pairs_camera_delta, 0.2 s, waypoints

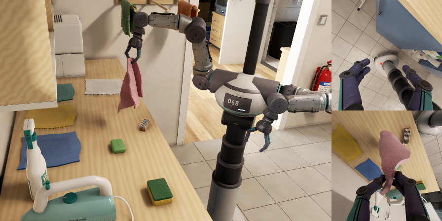R -145 -207 1262, -28 91 30, 95 31 -7, 1, tips 0 -6 96, 8 7 97, -8 7 97. L 322 123 1097, -35 86 37, -72 -50 48, 53, tips 0 32 97, 8 -32 97, -8 -32 97. Camera 740, 6 -88 -47

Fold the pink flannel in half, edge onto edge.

R: position x=-2 y=+9 z=-18 rotation rx=+4.5 ry=-6.1 rz=-6.1 grip=-1 thumb thumb_x=+0 thumb_y=+2 thumb_z=-1 index index_x=+0 index_y=-2 index_z=-1 middle middle_x=+0 middle_y=-2 middle_z=+0 | L: position x=-21 y=-6 z=+4 rotation rx=-2.8 ry=+1.9 rz=+8.9 grip=+1 thumb thumb_x=+0 thumb_y=+1 thumb_z=-1 index index_x=+0 index_y=+2 index_z=+0 middle middle_x=+0 middle_y=+2 middle_z=+0
